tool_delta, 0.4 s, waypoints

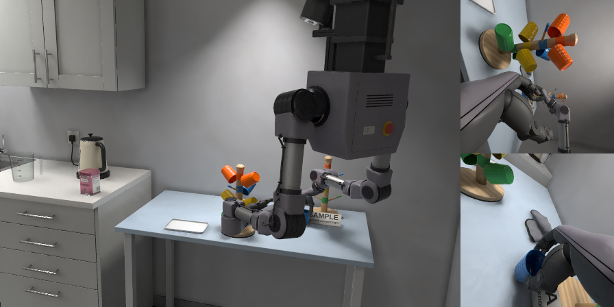R 375 702 1878, 0 100 0, -75 0 66, 51, tips 15 13 124, 23 78 125, 5 79 125, -11 40 63, -27 37 56. L 163 554 1582, 86 -34 38, 19 -47 -86, 71, tips 15 -4 125, 24 -90 126, 5 -89 126, -11 -40 66, -27 -38 59. Base. Camera 1568, 1 22 98, 100 -3 0

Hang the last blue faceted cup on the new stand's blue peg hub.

R516496449496507499485t501511499i500494499m500493499r500501496l500501497 L500500512500500500499i500500499m500500499r500500501l500501500 B500500500
